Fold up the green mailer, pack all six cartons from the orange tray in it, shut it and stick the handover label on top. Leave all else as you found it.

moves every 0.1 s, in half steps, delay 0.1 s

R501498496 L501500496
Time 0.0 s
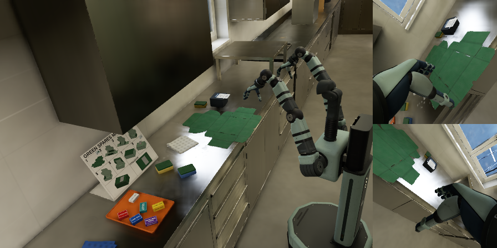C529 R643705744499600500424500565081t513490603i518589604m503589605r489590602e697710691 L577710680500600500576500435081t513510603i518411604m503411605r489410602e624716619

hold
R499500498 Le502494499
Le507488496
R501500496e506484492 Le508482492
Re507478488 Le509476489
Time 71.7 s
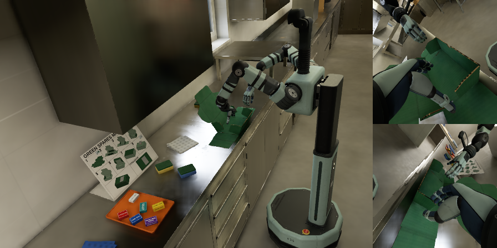C529 R580746736497600499430497429032t513518604i518561605m503562605r490562602e657671777 L538746685500600501454500411081t512519599i518403599m503402601r490402597e555644638

R498500469499536502500 L467506412t499511490i500489491m500489491r500489491
R498500469499536502500 L469504411t500507493r500492493
R498500469499536504500 L469502409t500504496r500494495
R499500467499538504500e481506497 L469506409m500499499
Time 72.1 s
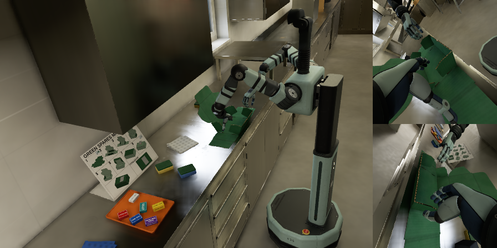C529 R578746730494600499413495452032t513518604i518561605m503562605r490562602e657671777 L531748665500600501454500411081t512530590i518391590m503390591r490391589e552644627

R499500467499538504500 L472518414495502504500t500501499
R498500469499536504500 L473530418489500505500
R496502472499536502500 L472532423487500506500
R498502471497538503500 L472532421489500505500
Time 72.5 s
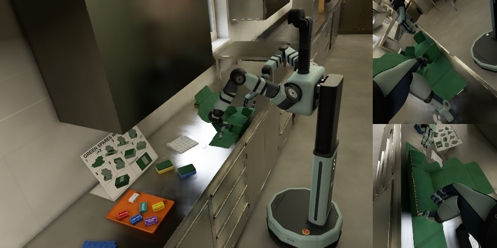C529 R577746723491600501403491478032t513518604i518561605m503562605r490562602e651671775 L524753646498600496454495411081t513531589i518390589m503389591r489389588e550648620

R500500469499538502500 L471534419489500505500
R500500469499538502500 L474534420490500507500
R500502469499538502500 L474534420488500508500
R500502471499536502500e415472418 L476530428489500505500
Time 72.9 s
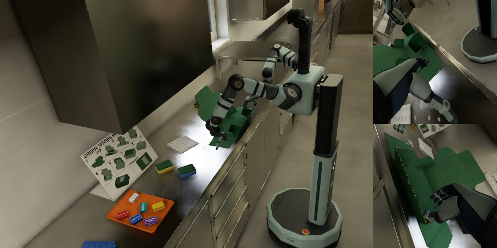C529 R576746717489599502401489507032t513518604i518561605m503562605r490562602e636665766 L517761628493599488454486412081t513531589i518390589m503389591r489389588e546654616

R498500471499536502500e421476410 L488518456493500504500
R497500476499532504500e435474406 L498504486
R502500485499522504500e459472426
R505498495501512502500e482480459
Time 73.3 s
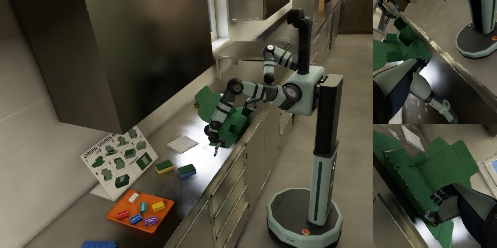C529 R575747710487599505406486530032t513518604i518561605m503562605r490562602e619658747 L514764620491598483455481413081t513531589i518390589m503389591r489389588e545658614

hold
hold
hold
R502500499
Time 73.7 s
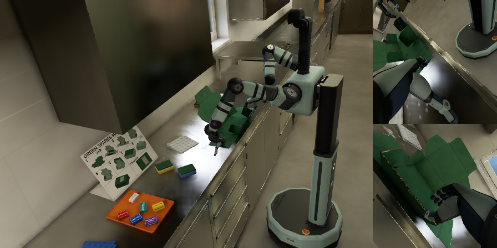C529 R575746710487599505407486533032t513518604i518561605m503562605r490562602e616656741 L514764620491598483455481413081t513531589i518390589m503389591r489389588e545657614

hold
hold
R504500501 L505498503
R505500503 L505496505
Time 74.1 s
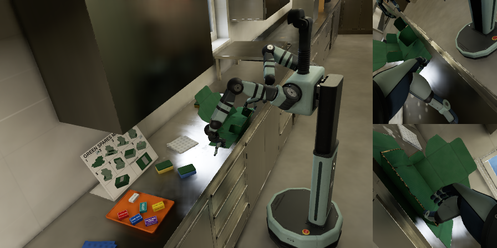C529 R575747710487599505407486533032t513518604i518561605m503562605r490562602e616656741 L514764620491598483455481413081t513531589i518390589m503389591r489389588e545658614

hold
hold
R504498501
hold
R503518497
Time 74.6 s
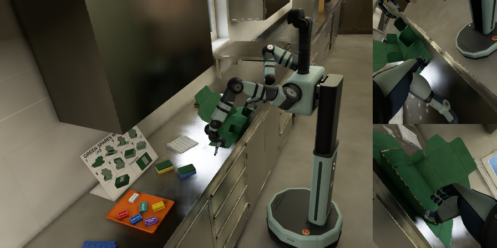C529 R575747711487599505407486533032t513518604i518561605m503562605r490562602e617656741 L514764621491598483455481413081t513531589i518390589m503389591r489389588e545657614

R500550494
R496564495
R492554502
R493534506
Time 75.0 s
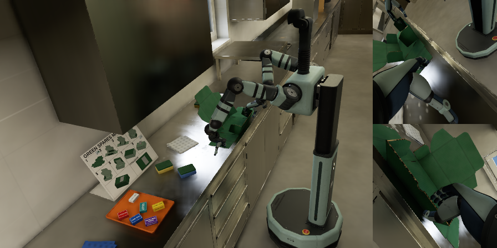C529 R574757710487599505407486533032t513517604i518561605m503562605r490562602e612663739 L514764620491598483455481413081t513531589i518390589m503389591r489389588e545657614

R499514504
hold
hold
Rt500503500i500497500m500496500r500496500
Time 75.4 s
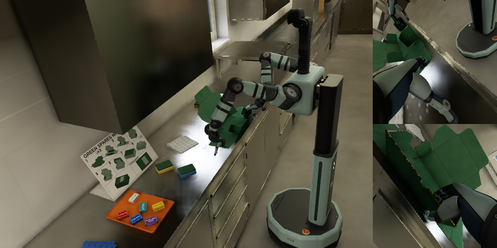C529 R573760711487599505407486533032t513517604i518561605m503562605r490562602e611667740 L514764621491598483455481413081t513531589i518390589m503389591r489389588e545657614

Rt500504500i500495500m500495500r500494500
Rm500495500
Rt500503500i500495500m500495500r500494500
Rt500503501i500495500m500495500r500494500
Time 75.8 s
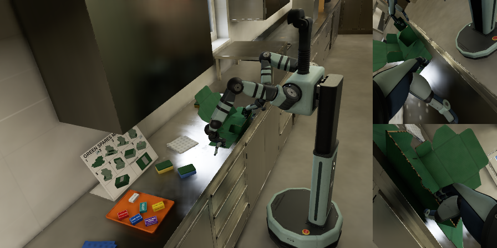C529 R573760711487599505407486533023t513521604i518557605m503557605r490557602e611667740 L514764621491598483455481413081t513531589i518390589m503389591r489389588e545657614

Ri500495500m500495500r500494500
Rt500504500i500495500m500494500r500494500
Rt500505500i500495500m500494500r500494500
Rt500506500i500495500m500494500r500494500
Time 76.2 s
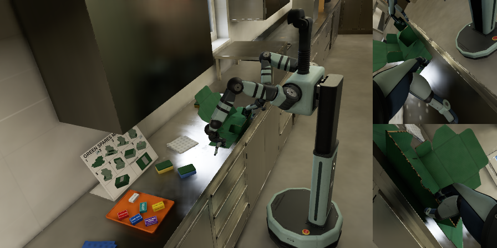C529 R573760711487599505407486533014t513524605i518551605m503551606r490549603e611667740 L514764621491598483455481413081t513531589i518390589m503389591r489389588e545657614

Ri500495500m500494500r500494500
Rt499505500i500494500m500494500
Rt499506500i500494500
Rt500506499
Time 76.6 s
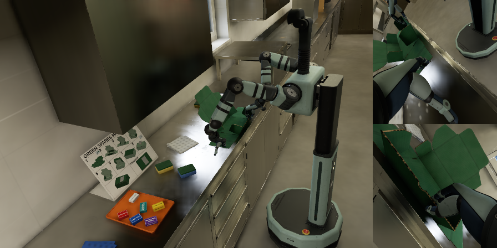C529 R573760711487599505407486533003t513530605i518546606m503544606r490543603e611667740 L514764621491598483455481413081t513531589i518390589m503389591r489389588e545657614

Rt501509497i499494498m500497498r500497499
Rt503523489i498486493m501492495r500495499
Rt505535479i497478487m501488492
Rt506537476i498476486m501487492r501495497
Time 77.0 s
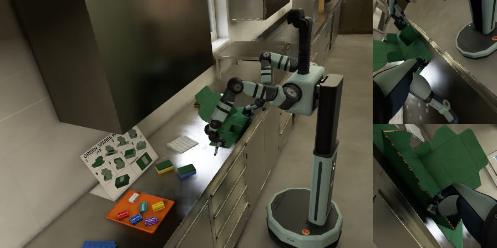C529 R573760711487599505407486533000t513533604i517544606m504543605r489540602e611667740 L514764621491598483455481413081t513531589i518390589m503389591r489389588e545657614

Rr502494497
Rm501488493
Rt505536477r501495498
hold
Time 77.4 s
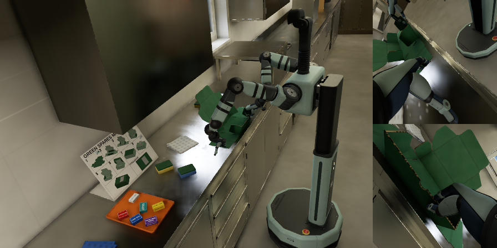C529 R573760710487599505407486533000t514533604i518544605m503542605r490539602e611667740 L514764621491598483455481413081t513531589i518390589m503389591r489389588e545657614

hold
R507494502483500507500 L502508501
R508488508469500515500 L503516503500502500500
R510484512466502518500 L505518505
R507484510466502518500 L506516507
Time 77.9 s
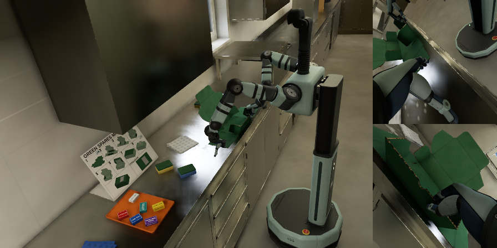C529 R574759711482598495407485534000t514533604i518544605m503541605r490538601e617668750 L514766620491598483454481413081t513531589i518390589m503389591r489389588e544659614

R505488505478500512500 L511510516
L515502525
L518498528
R499498498498500499500t503536477m501490495 L516498529
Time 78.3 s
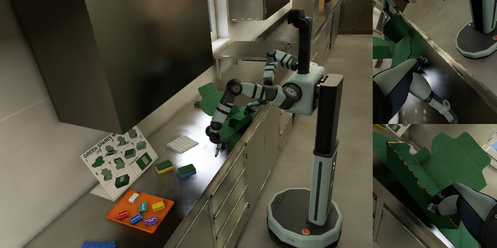C529 R575757712474594480409482537000t514533604i518544605m503541604r490538601e628672763 L516768624491598483454481413081t513531589i518390589m503389591r489389588e543660616

R496500499501500487500 L510498520502502499500
R490504503506498478500 L505498511506502498500
R486504502510498470500 L501500504507500496500
R487506499510498468500 L501500502507500496500
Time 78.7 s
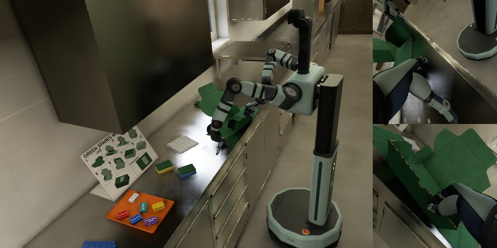C529 R573758712482597482407490536000t514533604i518544605m505541605r490538601e625668759 L518768629491599485453483413081t513531589i518390589m503389591r489389588e544660618

R487506499508498471500e477490471 L504496505509500495500
R488506503508498471500 L507490510513500494500
R488506503508498471500 L508488514514500492500
R488508503509498473500 L505488511512500492500
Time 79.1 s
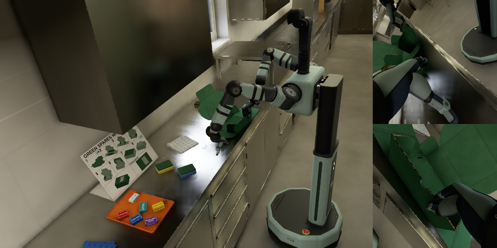C529 R570759712506599489407510535000t514533604i518544605m505542605r490538602e620664751 L518768630496600492453491412081t513531589i518390589m503390591r489389588e543661614

R494510500505498482500 L504492505507500496500
R500512500 L503496503504500499500
R504512501 Lm500499499
hold
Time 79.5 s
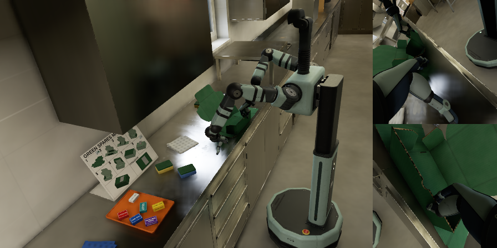C529 R569760713519598493408520534000t514533604i518543605m505542605r490538601e616664746 L519767632499600499452498412081t513531589i518390589m503390591r489389588e543663611

Lm501499499
hold
hold
hold
Lm500499500
L501498502
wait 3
L475492523500508500500
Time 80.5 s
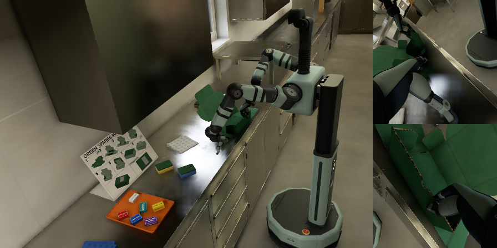C529 R569760713519598493408520534000t514533604i518543605m505541605r490537601e616664746 L519767632499600499452499412081t513531589i518390589m504389591r489389588e543663610

L457484545502516499500t500499502i500501502m500502502r500502501
L478464548509514493500t500498502i500500501m500501500r500503503
L509444541518506489500t500494505i500504503m500503501r500506505
Rt502537476i498479488 L522450533520500488500t500484509i500510505m500506502r500506505
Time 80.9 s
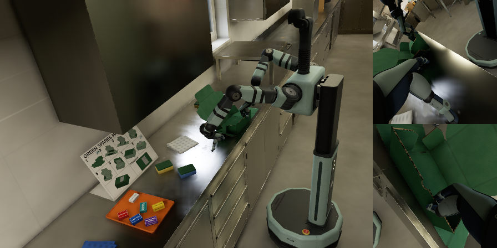C529 R569760713519598493408520534000t514532604i518543605m505541605r490537601e616664746 L513763639501600502445502416081t513530590i518390590m504391592r490391589e542666612

L523464531520498488500t501473513i499517508m500510504
L520472528518500489500t501469512i499518508m500510504
L520474528518500489500t501476508r500501501
L523476531519500486500t501483504i500508503m500504502r500503502
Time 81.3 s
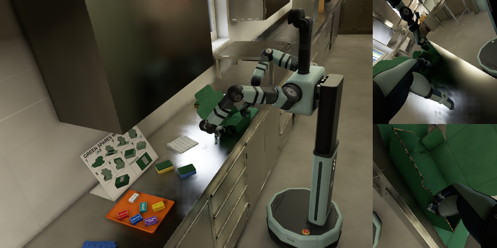C529 R568760713519598493408520534000t514533604i518543605m505541605r490537601e616664746 L517754646510598516446519418081t513507603i517406598m504400596r490396594e543665606

L524482533519500486500t501483501i500508503m500505503r500504503
L524484535519500486500t501484499i500509503m500506503r500505504
L527484536520500488500t501487498i500513504m500512506r500506504
L527486536518500489500t498528496i501493501m499504505r500506504
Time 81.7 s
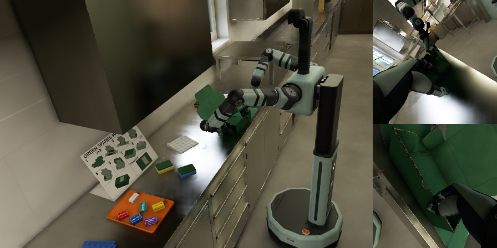C529 R568760713519598493408520534000t514533604i518543605m505541605r490537601e616664746 L522750653519593530449536422059t514484606i517417602m504408599r490400597e543669601

L527490536518500489500t498532497i501489500m499499504r500506504
L527492536518500489500r500506503
L527492538518500489500t500505499i500503501m500504501r500510503
L534496547521500486500t500500501i500504501m500504500
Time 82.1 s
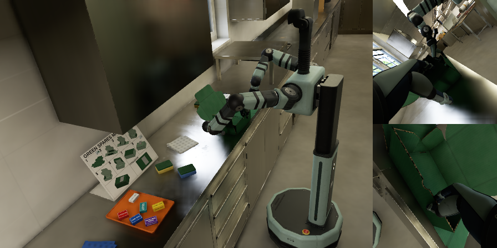C529 R568760713519598493408520534000t514533604i518543605m505541605r490537601e616664747 L528747662527586542452550428081t513508604i518410604m503410605r490409602e542675599

L540502555522500483500t500501500i500500501m500501500r500501500
L538504556521498486500t500499500i500499500m500501500r500501499
L537502552518498489500t500495500i500503500m500504500r500503499e495538512
L530502540t500491501i500508501m500507500r500508499e497518511
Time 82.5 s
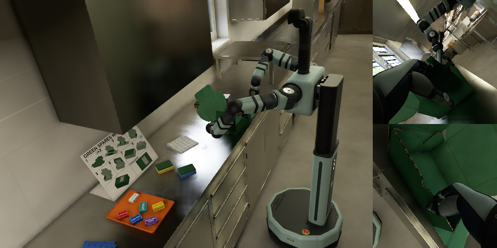C529 R568760713519598493408520534000t514533604i518543605m505541605r490537601e616664747 L535747673536575555459566437081t512509604i517413605m503414605r490414603e541684600

L522504527500500500500i500510500m500505500r500509500
L519506524495502504500t500494500i500505500m500506500r500505500
L517506522495502504500t500495500i500505500r500504500
L512504513497500503500t500496500
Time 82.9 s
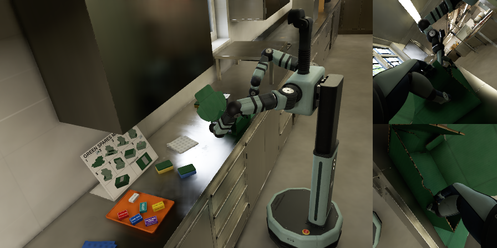C529 R568760713519598493408520534000t514533604i518543605m505541605r490537601e616664747 L540748680537573557460568439064t513500605i517423605m503424605r490423602e540685603

L505502505t500493501i500506501m500501501
Lt501485500i500510500m500503501
Lt500499500i501500500m500498501
Li500497499m501497500
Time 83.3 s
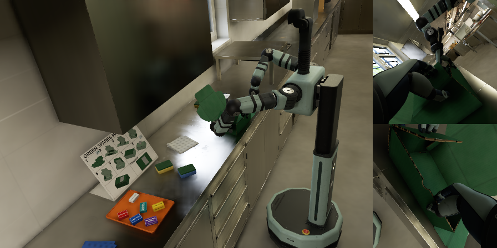C529 R568760713519598493408520535000t514533604i518543605m505541605r490537601e616664746 L541748682537574557460567438052t513492605i517428606m503428605r490425602e540684604

Lm501496500
L504500501498498501500i500499500m501497501r500501500
L506500498494488502500t500504500i500497500m500494501r500498500
L508500498490476503500t500504500m500494501r500497500
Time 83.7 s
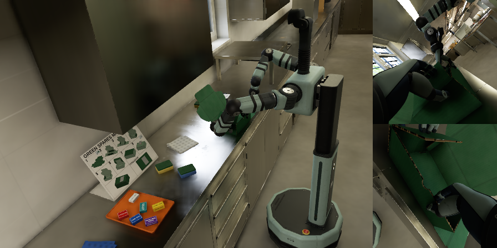C529 R568760713519598493408520534000t514533604i518543605m505541605r490537601e616664746 L541748681536574557461567437056t513495605i518426605m504426605r490426602e540682604

L510498497491470505500m500494501
Rt501536477m499489494r501496498 L510498497489470505500
L508500498489470505500m499498500
L508500498489470505500
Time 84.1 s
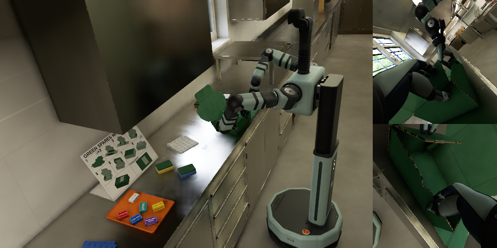C529 R568760713519598493408520535000t514533604i518543605m505541605r490537601e616664746 L542748681523579558473562426064t512498605i518423605m504420606r490423602e542675600

L510500497489470505500m499502499
L510500499490470503500t500503500i500497501m500499500r500497500
L510502499492470502500t500504500m500499500r500496500
L513502501492470502500i500497500
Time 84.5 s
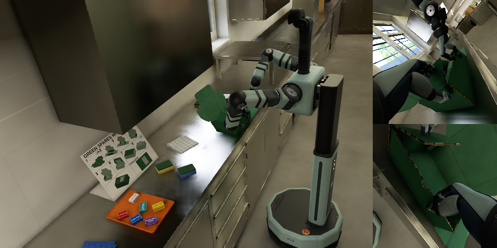C529 R568760713519598493408520535000t514533604i518543605m505541605r490537601e616664746 L543748680508583555490556418065t512499605i518421605m503421605r490422602e545669596

L515502502494470500500
L514502505496470499500
L513502503494470500500
L516502504494468500500
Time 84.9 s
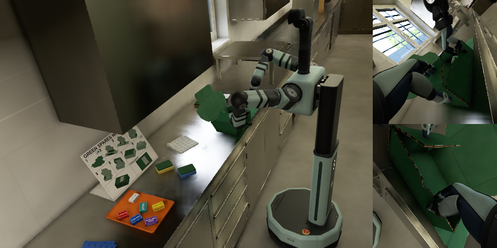C529 R568760713519598493408520535000t514533604i518543605m505541605r490537601e616664746 L545749680495585552509553415071t512502605i518418605m503419606r490419602e546669593

L516504504494468502500
L514504506496472501500t500499500i500503501m500501500r500502500
L509506510502478501500t500496500i500506501m500505500r500505500
Rt500529485i498484492m499491495r501497499 L504508515509482504500t500493500
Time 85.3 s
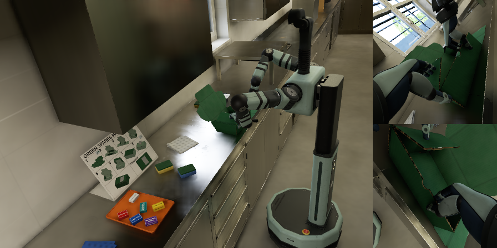C529 R568760713519598493408520535000t514533604i518543605m505541605r490537601e616664746 L547749680484587547529550418071t512502605i518417605m503419606r490419602e545673592

R508508498499502498500t499511496i500494497m499497498r500499500 L503510518512484505500t500496500i500507500m500504500r500505500
R507506496499504498500t500499500i499500500m500501500r500501500 L503510518510486506500t500497500i500504500m500505500r500505500
R507504494499506498500i499500500 L503508512505492505500t500497500i500504500
R509502493500508500500t500499500i499500500r500501499 Li501505500
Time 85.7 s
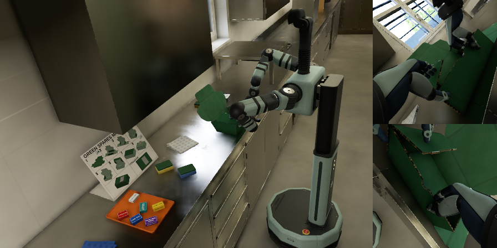C529 R568760713519598493409521536000t514532604i518544605m505542605r490538602e616664746 L547750683475582551537557427060t513497605i517423605m503425606r490425602e543686595

R509498493498508501500i500500499m500501500 Lt500501500i501501500m500500499
R505488496499504502500t500498500i500503500m500503500r500503500 Lt500490499i500507500m500504499
R503450503501494510500t500494499i500508499m500510500r500508500 Lt501477497i500515500m500507499
R503418510500486516500t499491500i500512499m500513500r500512500 Lt502466493i500522499m500511499
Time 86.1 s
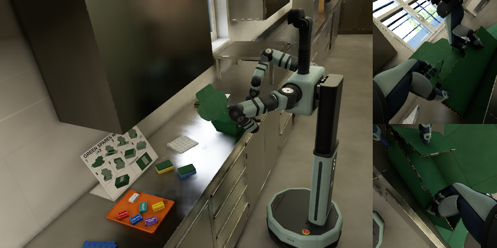C529 R569759712519598491411521541003t514530604i518546605m505544606r489540601e615663745 L547751683473581551537558428056t513494605i518424605m503428605r490427602e542688596

R504440507499488513500t499489500i500512500m499513500r500514501 Lt500505500i500504500m500499501
R503480503t499490501i500510501m499511500r500515501 Lt499516501m500495501
R500498500t500495500m499506500 Lt498525502i501495500
R500500500t500498500i500503500m499503500r500507500 L499502502t499510500i501497500
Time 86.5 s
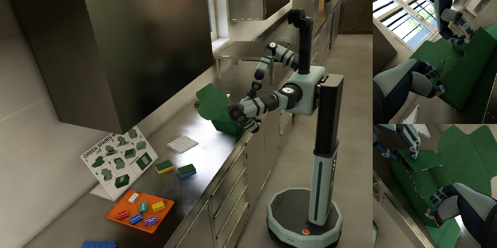C529 R569747713511599493407513534027t513519604i518559605m505558605r490555602e622655748 L548751683473582551537558428041t513484604i517430605m503431605r490427602e542688596

Rm499501500 Lt500502500
Lt500498500
hold
R503500503 Li500501500
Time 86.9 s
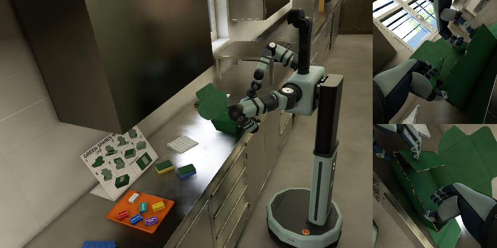C529 R569748713512599493407513534032t513517604i518562605m503561605r489562602e622655748 L547751683473582551537558427054t512494604i518427605m503428605r490427602e542688596

hold
Li500502500
hold
Li499503501
R500498506501492502500t500501500r500498500
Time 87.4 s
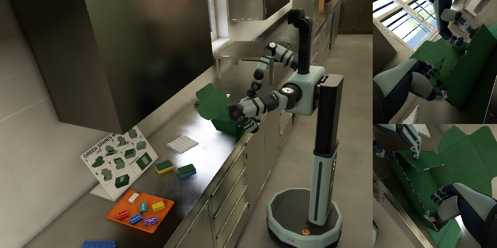C529 R569748713512599493407513534032t513517604i518562605m503561605r489562602e622655748 L547751684473581552537558427053t512493605i518427605m503428605r490427602e542688596

R495494520501478504500t500506499i500497499m500498499e522512533
R492494529501468504500t500502500i500499500m500498500r500499500 Li500503500
R490494532501464504500t500503500i500499500m500499500 Li500504500
R490494532502464506500t501509498i500496499m500497499
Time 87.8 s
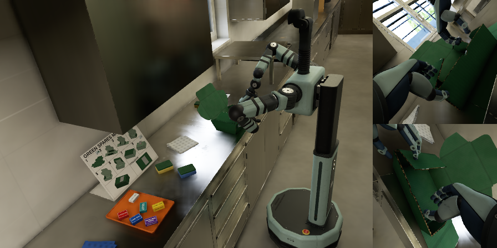C529 R567747717511599495403512520027t513520604i518560605m503560605r489560602e626657754 L547751684473581552537558427053t512493605i517427606m503428605r490427602e542688596

R490494530502464506500t500499500i500501500m500499500
R490494530501464504500i500500501m500500501 Li501503499
R490494530501464504500m500501501
R490494530502464506500
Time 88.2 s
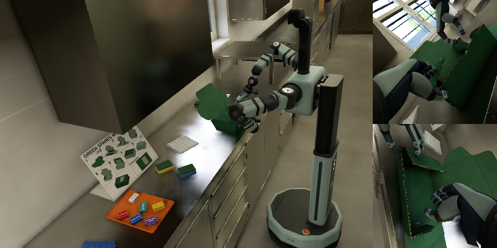C529 R564746724508600499401508493025t513522604i518560605m503559605r489560602e633659761 L547751684473581552537558428053t512493605i517428606m503428605r490427602e542688596

R490494532502464506500
R490492532502466506500 Li500504500
R490494532501466504500
R490494532501464504500
